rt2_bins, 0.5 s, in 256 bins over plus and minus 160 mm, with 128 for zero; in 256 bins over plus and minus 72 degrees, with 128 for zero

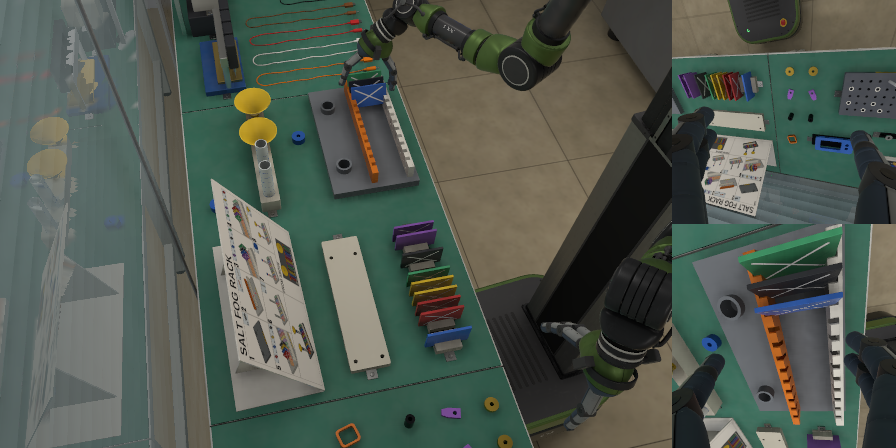R 358 -599 148, 16 6 -98, -97 21 -15, 118, tips 0 -68 146, 12 67 147, -12 67 147. L 367 337 372, 10 -26 -96, 24 94 -23, 126, tips 0 75 145, 12 -74 147, -12 -74 147. Base. Camera 807 560 1299, -17 -54 -83, -95 30 0

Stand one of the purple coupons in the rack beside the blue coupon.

0 165 214 126 96 104 120 18 128 128 128 128 128 128 128 128 128 128 130 128 128 128 128 0 128 128 128 128 128 128 128 128 128 128 128 128
